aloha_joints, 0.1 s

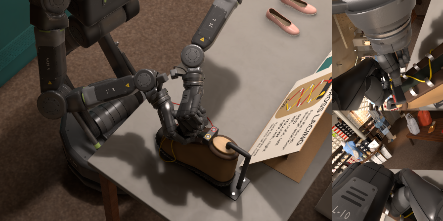R joints 25 25 -41 114 -19 -72 144, 553 -131 190, 81 50 -31, 46 -86 -21, 0, tips 18 37 105, 19 53 107, 6 43 72, -10 41 64, -21 40 58. L joints 102 5 -119 88 22 -32 38, 565 -133 214, 77 1 -64, -8 99 -8, 0, tips 17 -39 106, 19 -51 108, 7 -45 62, -11 -43 57, -22 -42 51. Torso joints 327. Base. Camera 1059 -810 1591, -38 40 -84, 69 72 3
[1.773, 0.083, -2.076, 1.542, 0.383, -0.557, 0.666, 0.00, 0.017, -0.039, 0.106, 0.019, -0.051, 0.108, 0.007, -0.045, 0.062, -0.011, -0.043, 0.057, -0.022, -0.042, 0.051, 0.432, 0.436, -0.712, 1.995, -0.331, -1.259, 2.514, 0.00, 0.018, 0.037, 0.105, 0.019, 0.053, 0.107, 0.006, 0.043, 0.072, -0.010, 0.041, 0.064, -0.021, 0.040, 0.058, 0.327, 0.000, 0.000, 0.000]

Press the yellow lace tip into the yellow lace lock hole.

[1.773, 0.082, -2.076, 1.542, 0.383, -0.557, 0.666, 0.00, 0.021, -0.055, 0.097, 0.022, -0.036, 0.097, 0.007, -0.045, 0.062, -0.011, -0.043, 0.056, -0.022, -0.042, 0.051, 0.433, 0.435, -0.712, 1.994, -0.331, -1.259, 2.515, 0.00, 0.020, 0.055, 0.095, 0.022, 0.036, 0.096, 0.006, 0.043, 0.069, -0.010, 0.041, 0.061, -0.020, 0.040, 0.056, 0.327, 0.000, 0.000, 0.000]
